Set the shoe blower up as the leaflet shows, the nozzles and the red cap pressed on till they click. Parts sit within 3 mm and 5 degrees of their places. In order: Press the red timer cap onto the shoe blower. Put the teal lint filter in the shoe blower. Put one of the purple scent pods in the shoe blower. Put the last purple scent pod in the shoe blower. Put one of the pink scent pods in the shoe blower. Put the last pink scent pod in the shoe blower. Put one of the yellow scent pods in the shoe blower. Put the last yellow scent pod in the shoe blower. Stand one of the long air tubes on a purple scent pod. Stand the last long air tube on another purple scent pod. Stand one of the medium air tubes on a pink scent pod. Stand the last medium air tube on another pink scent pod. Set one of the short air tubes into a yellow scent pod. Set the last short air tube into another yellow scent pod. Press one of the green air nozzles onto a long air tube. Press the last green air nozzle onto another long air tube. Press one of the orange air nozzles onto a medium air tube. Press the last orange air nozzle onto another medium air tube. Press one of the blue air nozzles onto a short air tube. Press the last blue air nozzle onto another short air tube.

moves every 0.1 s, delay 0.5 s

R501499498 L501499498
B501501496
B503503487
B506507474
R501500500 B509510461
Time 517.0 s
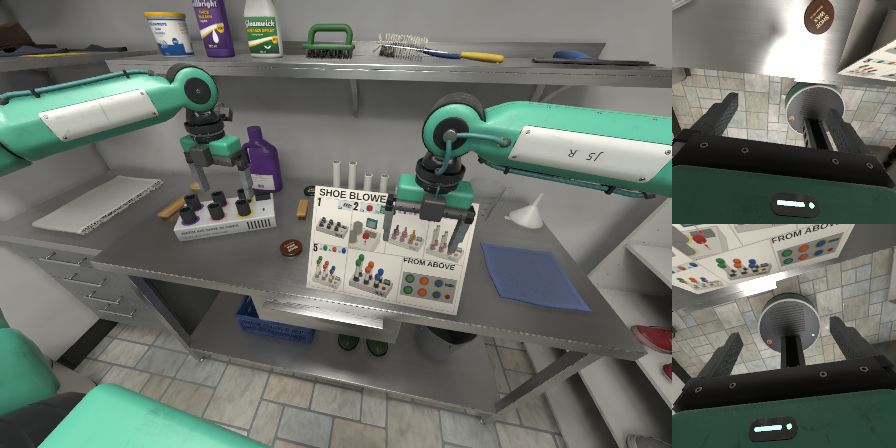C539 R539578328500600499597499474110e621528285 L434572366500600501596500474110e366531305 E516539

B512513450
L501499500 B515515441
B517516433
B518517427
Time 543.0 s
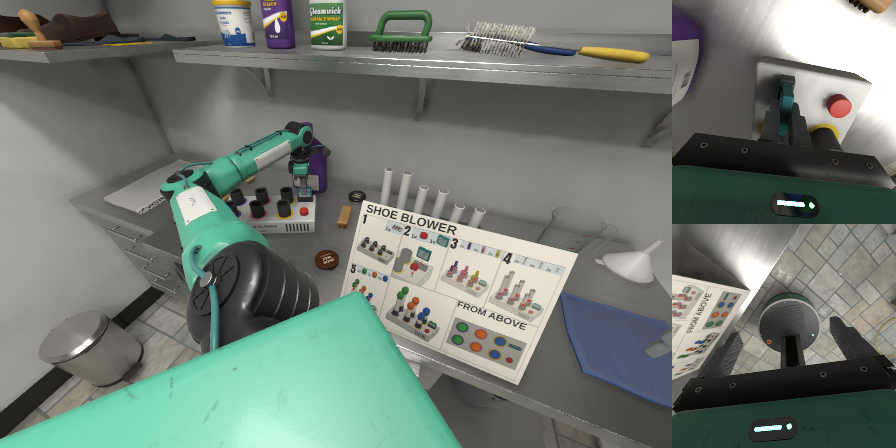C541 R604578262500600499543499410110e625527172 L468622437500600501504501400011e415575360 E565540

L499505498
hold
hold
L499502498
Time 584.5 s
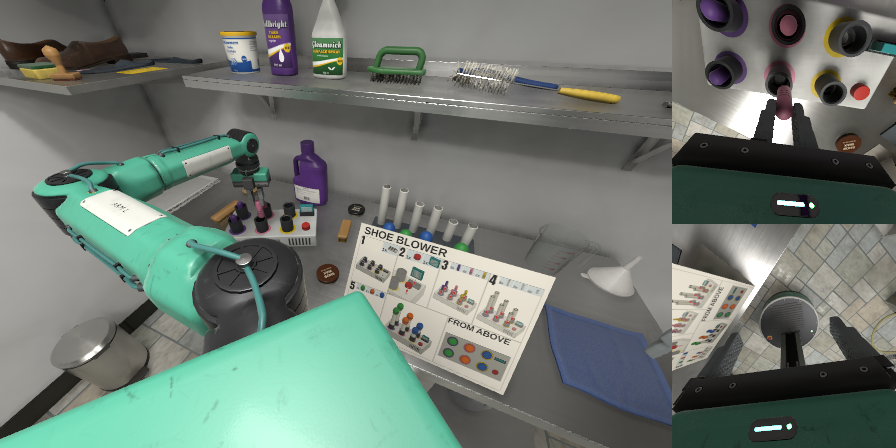C541 R604578262500600499543499410110e625527172 L429620414500600501600500503020e389559330 E565540

L500520498500500501500
L500524499e502507503
L500523499e502508503
L500518499e502507503
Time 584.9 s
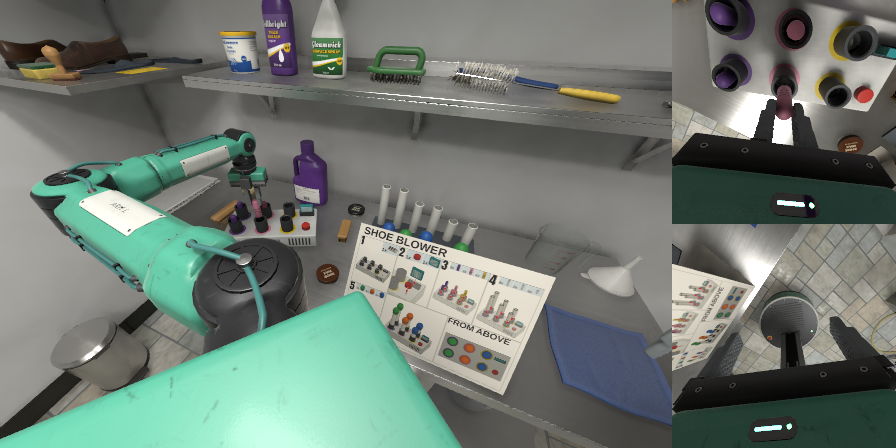C541 R604578262500600499543499410110e625527172 L428620415500600501600500504020e389559330 E565540

L499513498
L499511498
L499509498
L500505499
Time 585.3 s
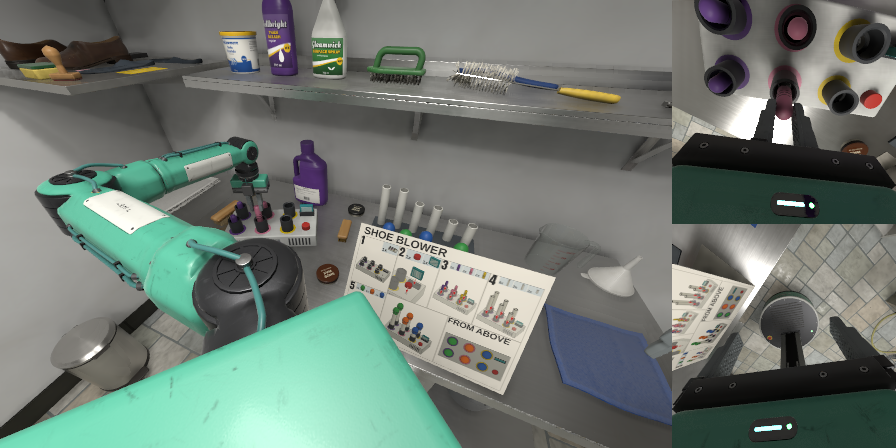C541 R604578262500600499543499410110e625527172 L428627415499600501600501504020e389560331 E565540

hold
hold
hold
L499499499501500500514
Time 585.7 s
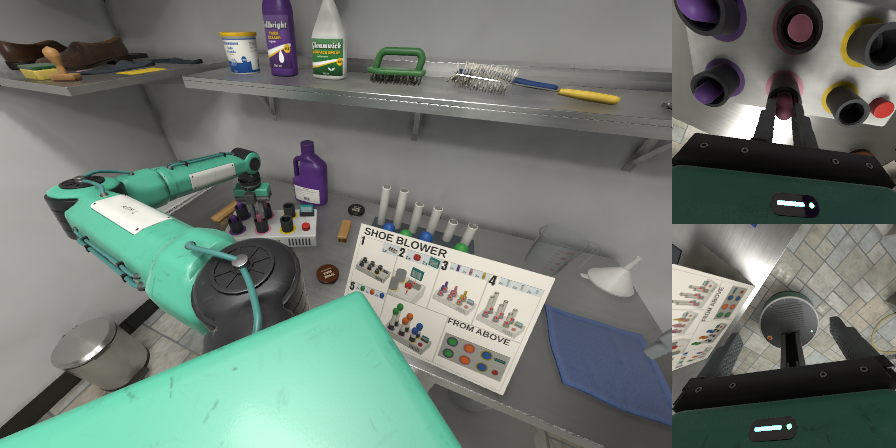C541 R604578262500600499543499410110e625527172 L428635415499600501600501504020e390563331 E565540

hold
L499499498500500500500
hold
L500489499
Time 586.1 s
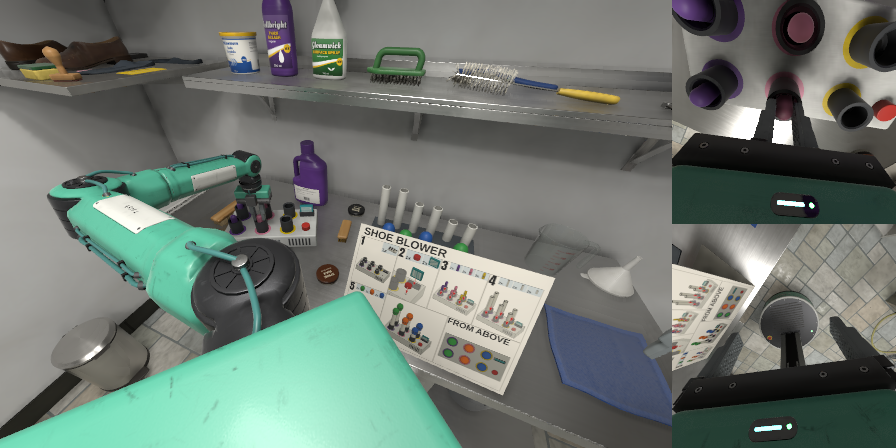C541 R604578262500600499543499410110e625527172 L428636415499600501600501504020e390563332 E565540

L500473499
L507463497500501500510
L521462495500502500500e502495504
L536472494500502500500
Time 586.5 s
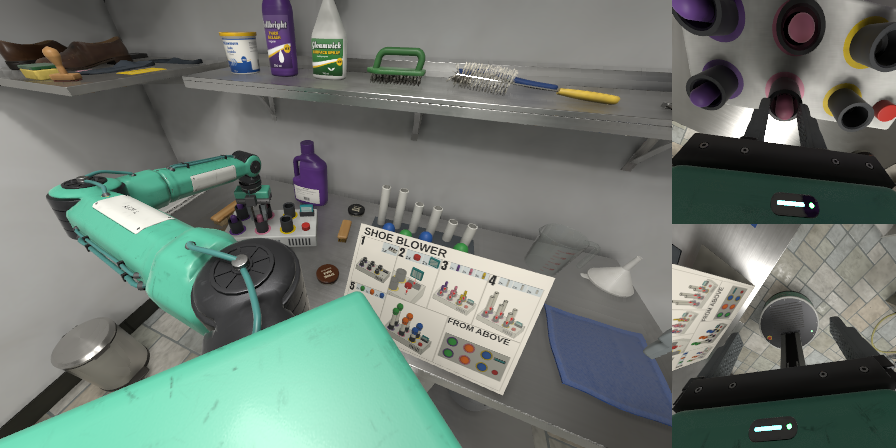C541 R604578262500600499543499410110e625527172 L428636415499600501600501504034e390563332 E565540

L548486493500502500500
L554498492500503500500
L556505491500503499500
L556508490500502499500e519503527
